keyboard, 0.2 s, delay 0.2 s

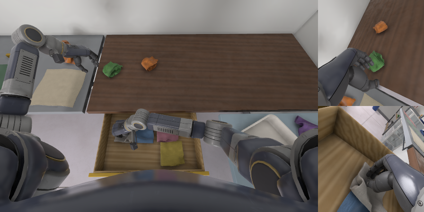R -196 704 176, -5 100 0, -100 -5 -1, 6, tips 15 36 124, 21 57 125, 4 58 125, -13 58 122, -27 60 109. L -339 490 464, 1 100 0, -71 1 -70, 41, tips 15 -19 125, 21 -74 125, 4 -75 125, -13 -75 121, -28 -77 109. Base. Head 0 63. Camera 1413, 0 89 45, 100 0 0

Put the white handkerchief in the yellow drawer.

R> f5 x1 L> x1
